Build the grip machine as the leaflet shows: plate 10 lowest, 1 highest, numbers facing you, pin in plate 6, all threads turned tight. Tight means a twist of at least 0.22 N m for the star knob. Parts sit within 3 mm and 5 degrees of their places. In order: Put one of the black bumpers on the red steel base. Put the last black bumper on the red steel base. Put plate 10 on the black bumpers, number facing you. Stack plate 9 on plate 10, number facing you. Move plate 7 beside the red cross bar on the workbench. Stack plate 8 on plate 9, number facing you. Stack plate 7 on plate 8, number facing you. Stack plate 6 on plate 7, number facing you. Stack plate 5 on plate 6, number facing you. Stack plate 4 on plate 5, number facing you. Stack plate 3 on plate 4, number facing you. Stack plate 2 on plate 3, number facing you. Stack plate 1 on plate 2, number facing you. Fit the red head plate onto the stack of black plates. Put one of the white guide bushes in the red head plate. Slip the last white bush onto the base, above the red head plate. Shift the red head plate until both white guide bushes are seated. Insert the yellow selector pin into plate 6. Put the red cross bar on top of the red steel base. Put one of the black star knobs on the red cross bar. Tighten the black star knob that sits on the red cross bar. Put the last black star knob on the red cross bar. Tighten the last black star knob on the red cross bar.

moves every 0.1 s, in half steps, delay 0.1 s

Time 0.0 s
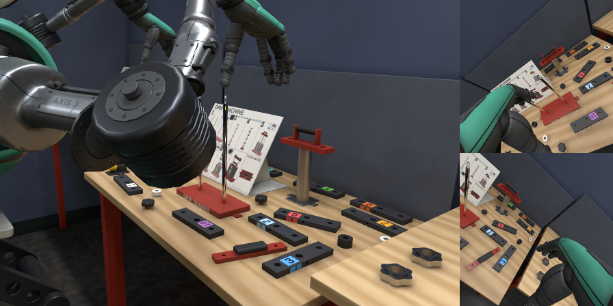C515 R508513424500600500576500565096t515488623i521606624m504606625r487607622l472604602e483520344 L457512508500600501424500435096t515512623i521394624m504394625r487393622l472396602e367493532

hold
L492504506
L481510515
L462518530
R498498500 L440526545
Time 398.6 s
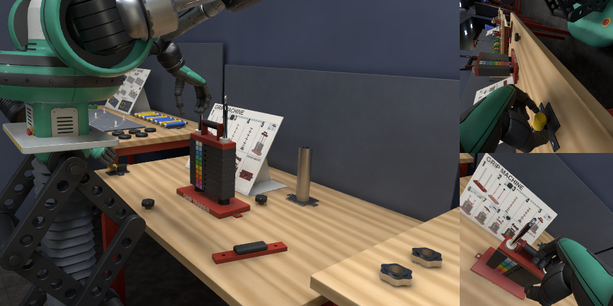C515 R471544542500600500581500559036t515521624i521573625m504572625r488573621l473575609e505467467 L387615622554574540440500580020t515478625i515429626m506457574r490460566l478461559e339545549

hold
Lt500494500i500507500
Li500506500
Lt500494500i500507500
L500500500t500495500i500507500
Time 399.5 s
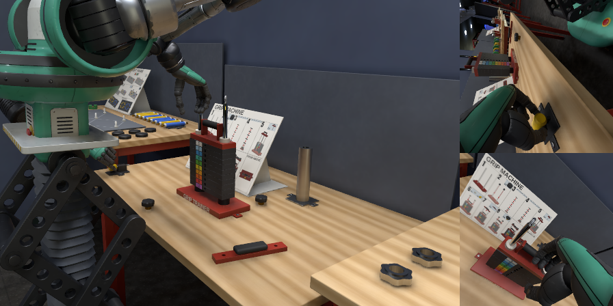C515 R471544542500600500581500559036t515521624i521573625m504572625r488573621l473575609e505467467 L387615622553574540440500580011t515473624i516438626m506456574r490460566l478461559e339545549

Li502513495m500500497r500500497l501500497
Lm500500497r500500497
Lt501485496m500500497r500500497l501500498
Lt501486496m500500497r500500497l500500498
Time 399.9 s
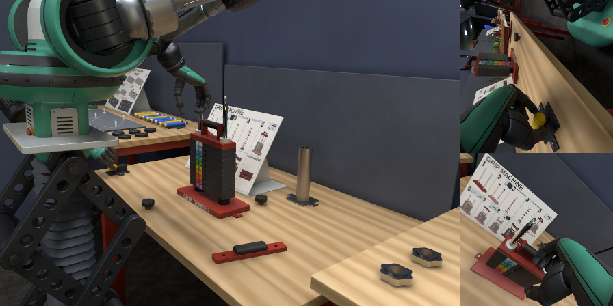C515 R471544542500600500581500559036t515521624i521573625m504572625r488573621l473575609e505467467 L387615622553574540440500580010t515471624i515437625m506456569r490460561l479461556e339545549

hold
Lt501485496m500500497r500499497l500499498
hold
Lm500500497r500499498l500499498
hold
L500494500m500499498r500499498l500499498
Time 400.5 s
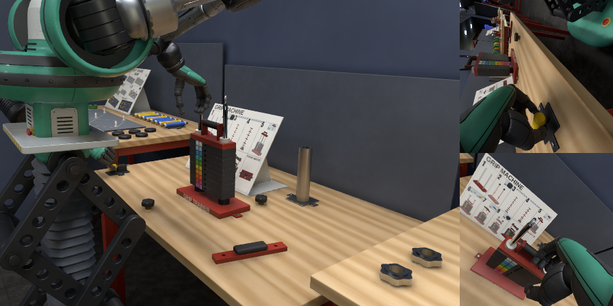C515 R471544542500600500581500559036t515521624i521573625m504572625r488573621l473575609e505467467 L387615622553574540440500580010t515471624i515438625m506456565r490459558l479460552e339545549

L500482500
L502466500
L506448498m500500499r499498499
L515434489
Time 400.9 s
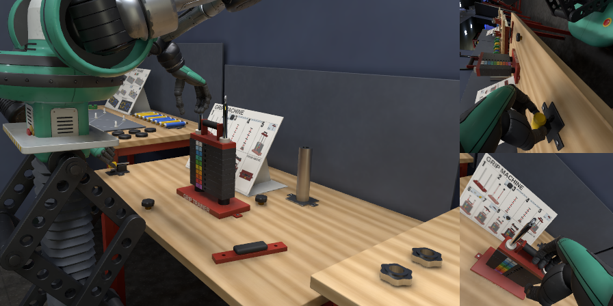C515 R471544542500600500581500559036t515521624i521573625m504572625r488573621l473575609e505467467 L387610622553574540440500580010t515471624i515438625m506455563r490458556l478459551e336544547

L533426478
L554426459
L571434440
L580448422500502500500e481498451
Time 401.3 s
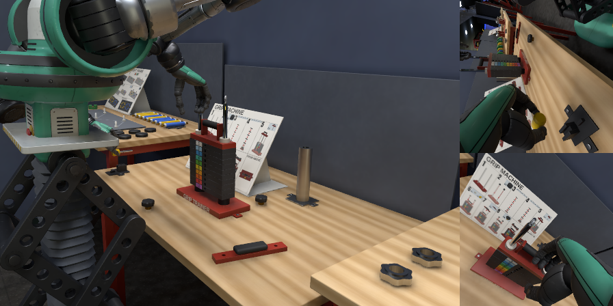C515 R471544542500600500581500559036t515521624i521573625m504572625r488573621l473575609e505467467 L395595616553575540440500580010t515471624i515438625m507455563r490457556l478459551e331543539

L581464409e485498447
L579480400500502498500e491502442
L572494394
L568504390500502498500
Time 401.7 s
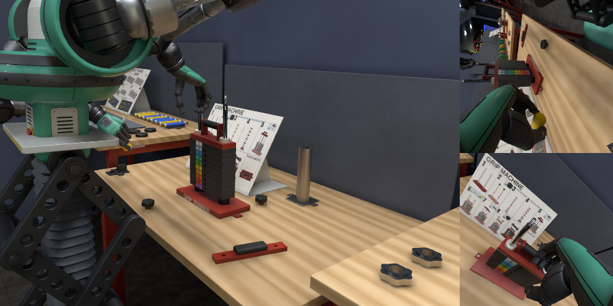C515 R471544542500600500581500559036t515521624i521573625m504572625r488573621l473575609e505467467 L411588596553575540440499580010t515471624i515438625m507455563r490457556l478459551e329543528

L566510388500504498500
L568514388
L568516388
L570514390
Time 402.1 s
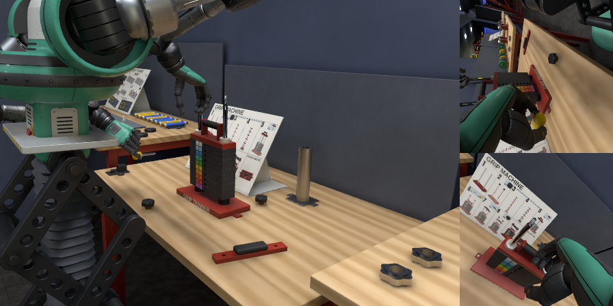C515 R471544542500600500581500559036t515521624i521573625m504572625r488573621l473575609e505467467 L425591573554575540441499581010t515471624i515438625m507455563r490457556l478459551e329543516

L576508394e524512455
L583502399e523516477
L589498405e526520497
L591498413e531526510
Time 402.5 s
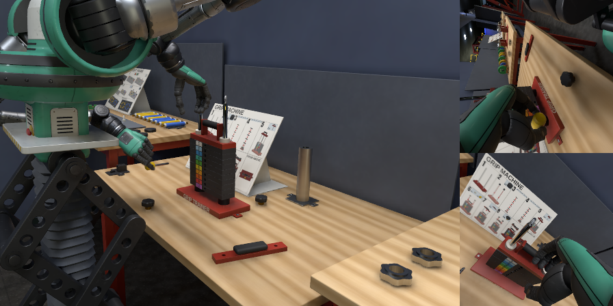C515 R471544542500600500581500559036t515521624i521573625m504572625r488573621l473575609e505468467 L441593551553575540441499581010t515471624i515438625m507455563r490457556l478459551e334546510

L592494419e541532514
L578496432e539530522
L557496451e529524524
L533498474500502500500e517514521
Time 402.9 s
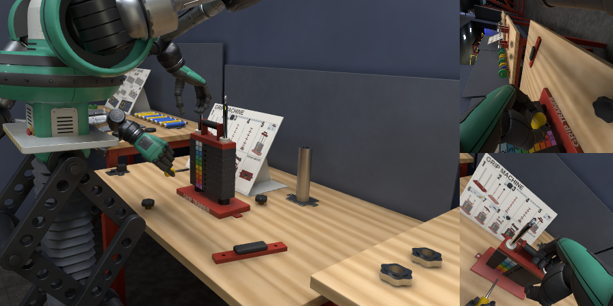C515 R471544542500600500581500559036t515521624i521573625m504572625r488573621l473575609e505467467 L459592535553574540441499581010t515471624i515438625m507455563r490457556l478459551e342552513

L511500489
hold
hold
hold
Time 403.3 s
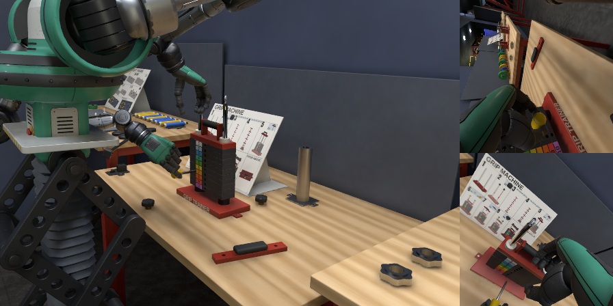C515 R471544542500600500581500559036t515521624i521573625m504572625r488573621l473575609e505467467 L462592533554574540441499581010t515471624i515438625m507455563r490457556l478459551e343553514

Le492500529
Le484496571
L500500502e481490599
Le486482607
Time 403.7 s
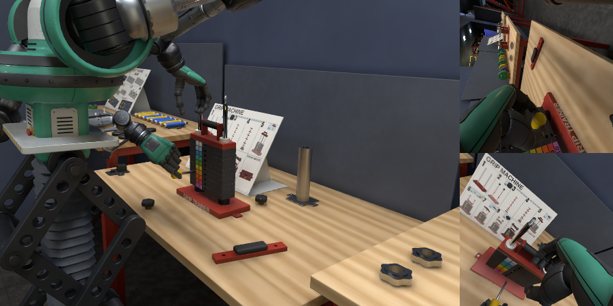C515 R471544542500600500581500559036t515521624i521573625m504572625r488573621l473575609e505467467 L462592533554575540441499581010t515471624i515438625m507455563r490457556l478459551e341552526

Le494478604
Le499476600
Le505474594
L500498500500502498500e511470588
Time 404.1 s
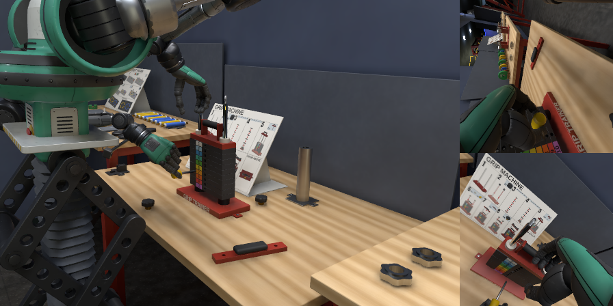C515 R471544542500600500581500559036t515521624i521573625m504572625r488573621l473575609e505467467 L462592533554575540441499581010t515471624i515438625m507455563r490457556l478459551e341548547

Le514468581
Le520468575
Le522468567
L500500500e516478543
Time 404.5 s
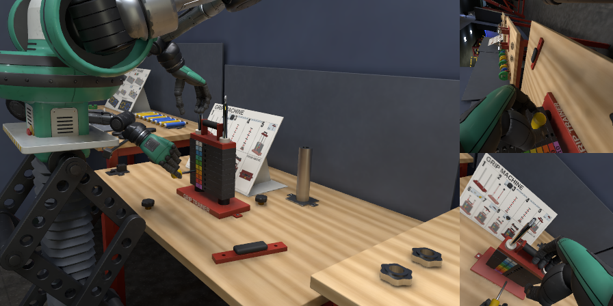C515 R471544542500600500581500559036t515521624i521573625m504572625r488573621l473575609e505467467 L462592533554574539442499581010t515471624i515438625m507455563r490457556l478459551e345541562

Le507490520
L498500500
hold
hold
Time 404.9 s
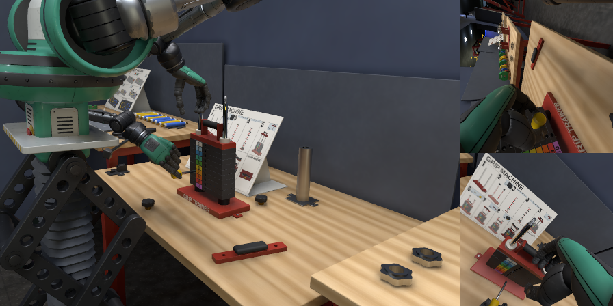C515 R471544542500600500581500559036t515521624i521573625m504572625r488573621l473575609e505467467 L461592533554574539442500581010t515471624i515438625m507455563r490457556l478459551e345540565

L504500502
L510500505
L514500507500498500500
L517502509
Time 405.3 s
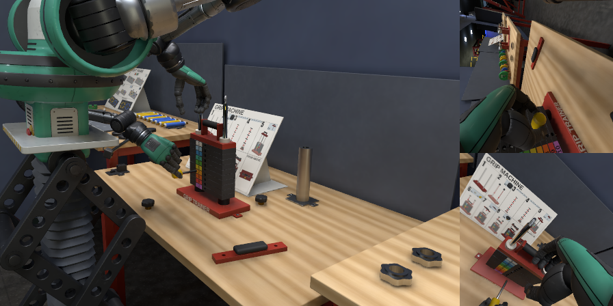C515 R471544542500600500581500559036t515521624i521573625m504572625r488573621l473575609e505467467 L463592534554574539442500581010t515471624i515438625m507455563r490457556l478459551e347540565

L519502511500498500500
L519502511
L517500511
L515500509
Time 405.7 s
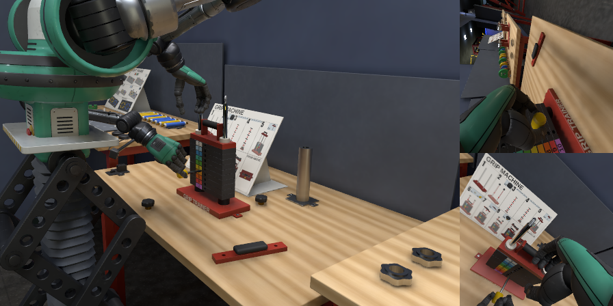C515 R471544542500600500581500559036t515521624i521573625m504572625r488573621l473575609e505467467 L467592536554574540441500581010t515471624i515438625m507455563r490457556l478459551e350542565

L513500509
L510500507
L508498506
L506498504
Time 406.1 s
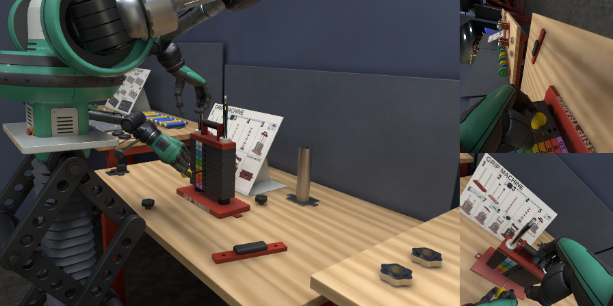C515 R471544542500600500581500559036t515521624i521573625m504572625r488573621l473575609e505467467 L469592538554574540441500581010t515471624i515438625m507455563r490457556l478459551e352542566

hold
hold
hold
L504498504
L510498507
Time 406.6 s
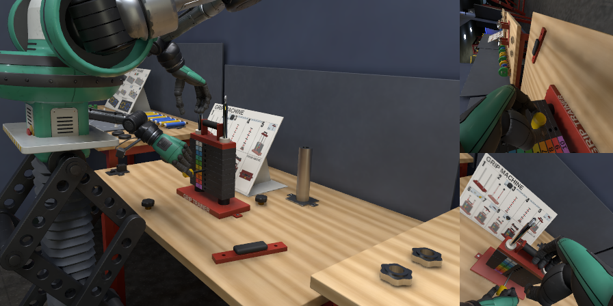C515 R471544542500600500581500559036t515521624i521573625m504572625r488573621l473575609e505467467 L470592538554574540441500581010t515471624i515438625m507455563r490457556l478459551e353542566

L517500513500498500500
L523500517
L525500519
L523498519502500498500
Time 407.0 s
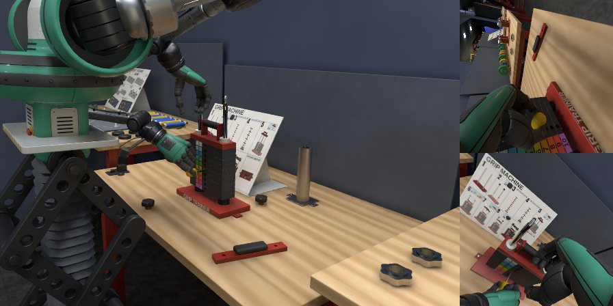C515 R471544542500600500581500559036t515521624i521573625m504572625r488573621l473575609e505467467 L474592541554574540440500580010t515471624i515438625m507455563r490457556l478459551e356543568

L521498517
L519498513
L517498511
L513500509t500489497i502511497
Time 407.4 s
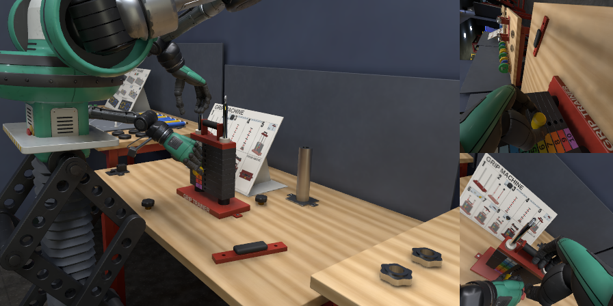C515 R471544542500600500581500559036t515521624i521573625m504572625r488573621l473575609e505467467 L478592544554573541440500580010t515471624i515438625m507455563r490457556l478459551e360544569

L508500508t500496499i501504499
Lt500501500i500499500
Lt500501500
Lt500502500i500498500
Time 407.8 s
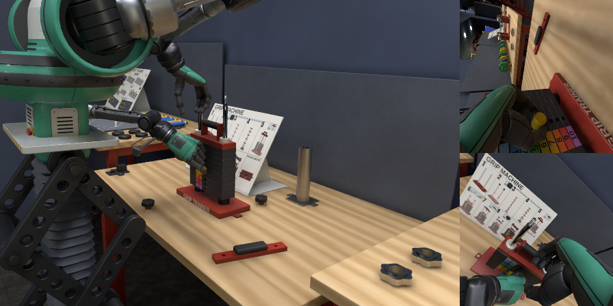C515 R471544542500600500581500559036t515521624i521573625m504572625r488573621l473575609e505467467 L480592545554573541440500580013t515473624i515436626m507455563r490457556l478459551e361544569

Lt500502500i500498500
Lt500505500i500494500m500500502r500501501l500501501
Lt500507500i499492500m500501506r500501502l501502503
Lt500505500m500502507r500502506l501502505
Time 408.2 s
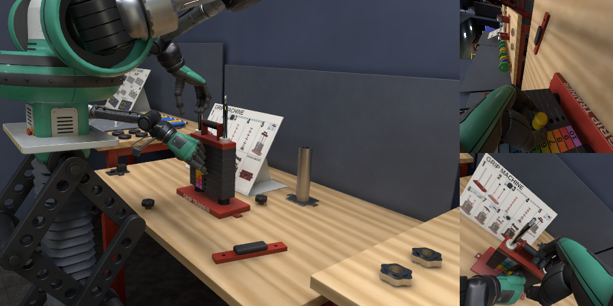C515 R471544542500600500581500559036t515521624i521573625m504572625r488573621l473575609e505467467 L480592546554573541440500580019t515477624i515431626m507455564r490458556l478459551e361544569

Li500497500m500501507r500501504
Lm500500505r500503504
Lm500499504r500501505l500500502
hold
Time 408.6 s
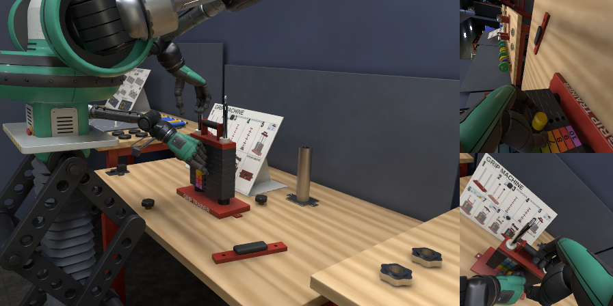C515 R471544542500600500581500559036t515521624i521573625m504572625r488573621l473575609e505467467 L480592546554573541440500580024t515480624i515427626m507457572r490460562l479461556e361544569

Lr500499503l500500502
Rt500496501i500505502m500502501r500499500
Rt500486502i501515503m500511502r500489495l501494499 Ll501500502
Rt500476501i502525501m501522502r501471476l504476490
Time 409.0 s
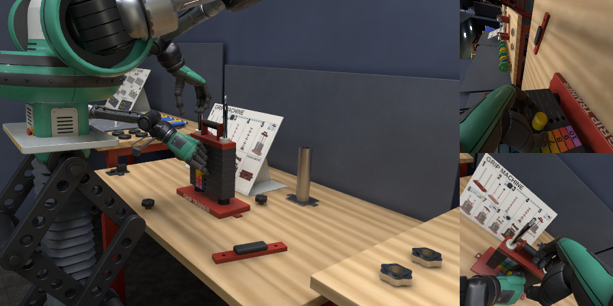C515 R471544542500600500581500559041t515519625i521577626m504574626r488572621l473575609e505467467 L480592546554573541440500580024t515480624i515427626m507456574r490460566l478461558e361544569

Rt500473498i502524498m502528500r502469456l506467472
Rt500481496i502516496m502522498r501484458l505473459
Rr501498475l501490466
Rr500501489l500499480
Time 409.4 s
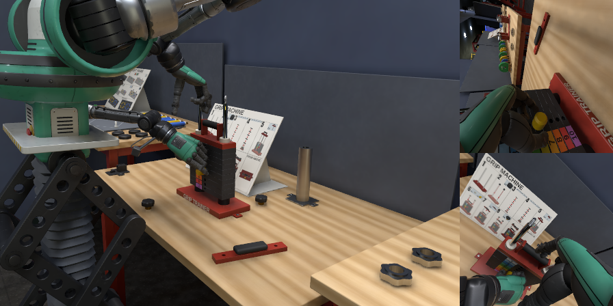C515 R471544542500600500581500559096t515490623i523603625m506604626r490540574l479538573e505467467 L480592546554573541440500580024t515480624i515427626m507456574r490460566l479461559e361544569

Rr500500495l500501493
Ri500501500r500500498
Rr500500498l501500499
R500494498500498500500t500511502i500491501m500496500 L496496496
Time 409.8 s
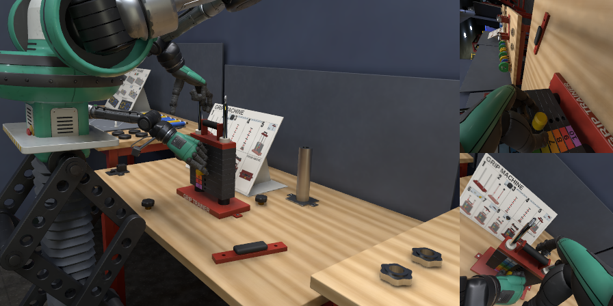C515 R471544542500600500581500559096t515488622i524606624m506606625r490540567l478539561e505467467 L480592546554573541440500580024t515480624i515427626m507456574r490460566l479461559e361544569

R504480492500488500500t500516502i500485501m500490500 L489490491
R509462483500474500500t500517501i500486500m500488500 L477482483
R518438469500456500500t500513500i500488500m500488500 L464472472
R523426453500444500500t500512500i500487500m500488500 L458468466500500502500
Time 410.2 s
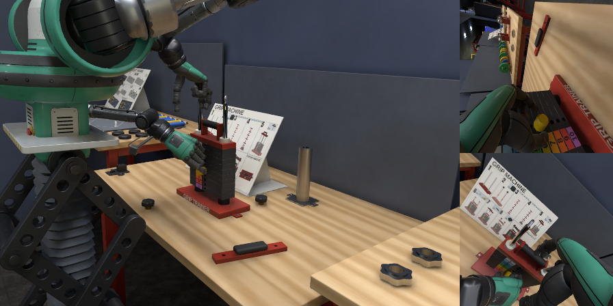C515 R472539540500600499572501569072t515505624i524590625m506595625r490540566l479539560e509464457 L476590543554573541440500580024t515480624i515427626m507456574r490460566l479461559e356542569

R531430436502438500500i500489500m500488500e530488354 L462474470
R534448428500438500500t500506500i500495500m500488500 L475482479
R538474428498440500500t501505500m500499500l500500499 L487492491500500500500
R540502430498444500500t500498500m501500500
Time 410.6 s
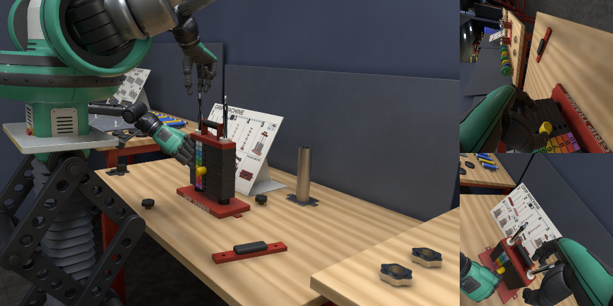C515 R478526526501600500536500593049t515515624i524579625m506580625r490540566l479539560e513465427 L469585538554574541440499580024t515480624i515427626m507456574r490460566l479461559e352541568

R544528429498450500500t500501500i500498500m500498500
R544548431498454500500t501511498i499493499m500491498r500500498l500500499
R546564433498456502500t500501500i500499500m500497500r501500500l500500501
R546576433498458502500r500500501l500500501
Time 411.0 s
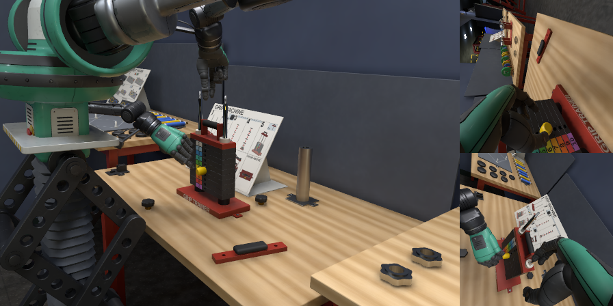C515 R487532512500600500501500600039t515521624i523574625m506576624r490540565l478539559e511478405 L469585538554574541440499580024t515480624i515427626m507456574r490460566l479461559e352540568

R546586433500462500500m500502501e472548433 L500498500
R547592435500466500500t500498500e475538445
R545596437498470500500
R543598438498476500500
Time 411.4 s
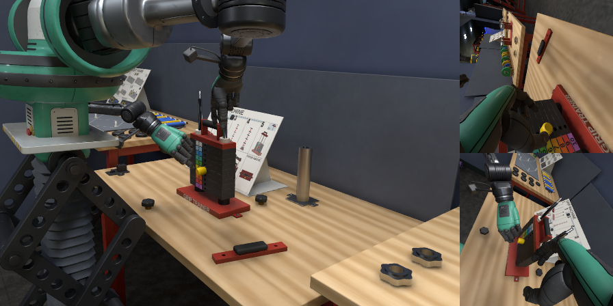C515 R496550499499600501475499597046t515516624i524577625m506577625r490540566l478539560e506487393 L469585538554574541440499580024t515480624i515427626m507456574r490460566l479461559e352540568

R543600438500482498500
R543598438500490498500
R541598436
R539598436500498500500
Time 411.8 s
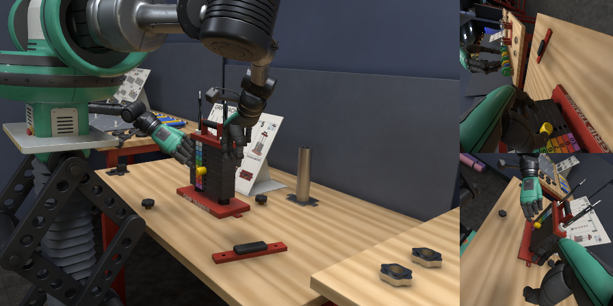C515 R506571486500600500465499594046t515516624i524577625m506577625r490540566l478539560e502493388 L469585538554574541440499580024t515480624i515427626m507456574r490460566l479461559e352540568

R537598436
R537596436
R535590438
R529580442e504514508
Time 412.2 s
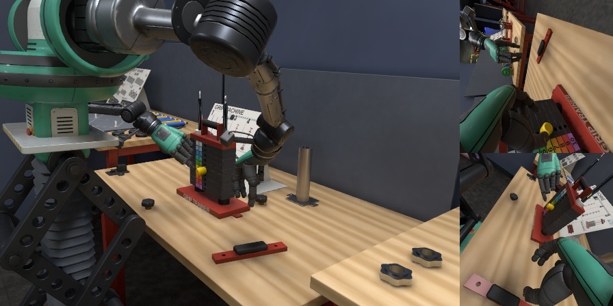C515 R514592473499600500465499594046t515516624i524577625m506577625r490540566l478539560e501497387 L469585538554574541440499580024t515480624i515427626m507456574r490460566l479461559e352540568

R522560457e507510510
R515538473
R507518488
hold
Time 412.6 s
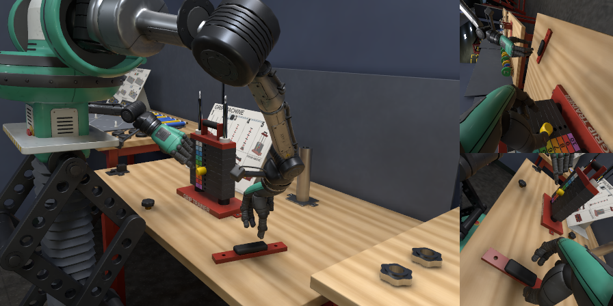C515 R518603465500600500465500594046t515516624i524577625m506577625r490540566l478539560e502499388 L469585538554574541440499580024t515480624i515427626m507456574r490460566l479461559e352541568

hold
hold
hold
R496510504
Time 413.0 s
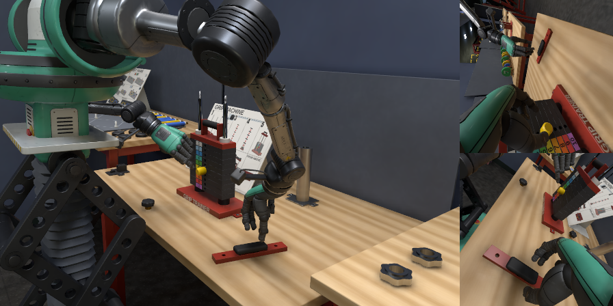C515 R518603464500600500465500594046t515516624i524577625m506577625r490540566l478539560e502499388 L469585538554574541440499580024t515480624i515427626m507456574r490460566l479461559e352541568

R492522508t500503500i500498500m500497500
R489538513t500505500i500495500m500495500
R489546515500500502500t500505500m500495500
R491546511t500504500i500496500m500495500
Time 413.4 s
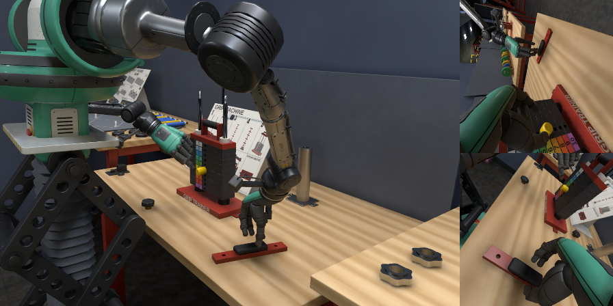C515 R516611467499600500465500594038t515520624i524573625m506573625r490540566l478539560e505502393 L469585538554574541440499580024t515480624i515427626m507456574r490460566l479461559e352541568

R494538504t500504500i500496500m500495500
R494528500t500504500i500496500m500495500
R496518498t500504500i500496500m500495500
Rt500504500i500496500m500499500
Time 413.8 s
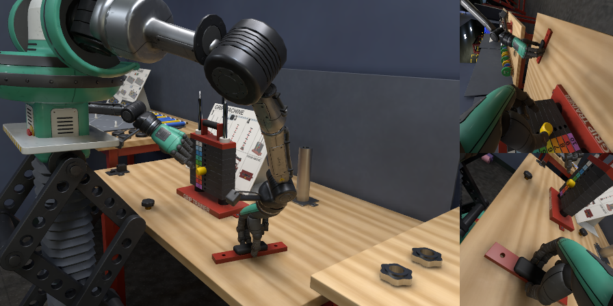C515 R515617467499600500465500594029t515524624i524568625m506568626r490540566l478539560e506506396 L469585538554574541440499580024t515480624i515427626m507456574r490460566l479461559e352541568

R500502500t500499500i500496500 L500500500
Rt500506499i500498500m500496499
Rt502519494i499492497m499489496r500500497l501500498
Rt503532488i498486495m499484493
Rt504534487i498484495m499483493r500500497l501501497
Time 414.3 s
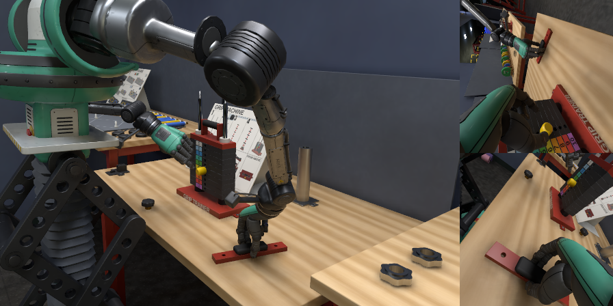C515 R515617467499600500465500594024t515527624i524566625m506566625r490540564l479539558e506506396 L469585538554574541440499580024t515480624i515427626m507456574r490460566l479461559e352541568

Ri498484495r500500497
Rm499483493r500500497l501500497
Rr500500497l500500498
Rr500500497l500500498
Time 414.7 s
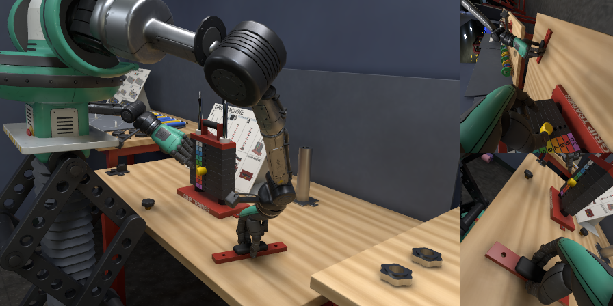C515 R515617467499600500465500594024t515527624i524566625m506566625r490540561l479540555e506506396 L469585538554574541440499580024t515480624i515427626m507456574r490460566l479461559e352541568

Rr500501497l500500498
hold
R500498500r500501498l500501498
R500492500
R500484500
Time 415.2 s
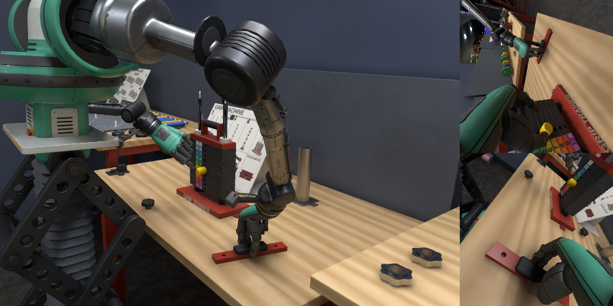C515 R515617467499600500465500594024t515527624i524566625m506566625r490541557l478540552e506506396 L469585538554574541440499580024t515480624i515427626m507456574r490460566l479461559e352541568

R500468502r500501499l500501499
R500454504
R501432512
R499420520500504498500t503533487r499501499
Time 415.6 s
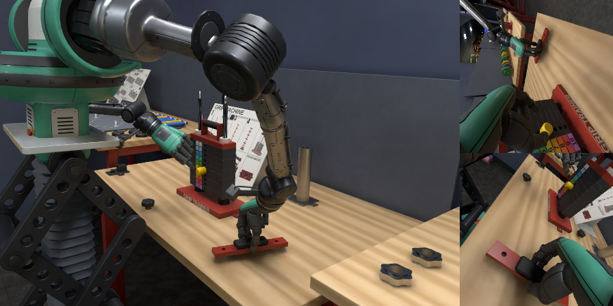C515 R515611468499600500465500594024t515527624i524566625m505566625r490542556l478541551e504502392 L469585538554574541440499580024t515480624i515427626m507456574r490460566l479461559e352541568

R498410530498508498500
R498406540498512500500
R499400550500518500500
R497398556500524500500
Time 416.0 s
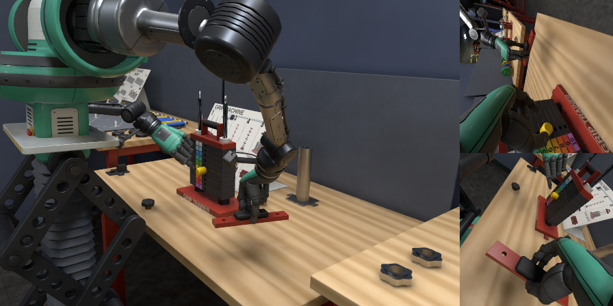C515 R515592475500600500471500596024t515527624i524566625m505566625r489543556l478542551e502496387 L469585538554574541440499580024t515480624i515427626m507456574r490460566l479461559e352541568

R495398562500530500500
R494398564500534500500
R492398565500536500500
R490398565500536500500e515476517
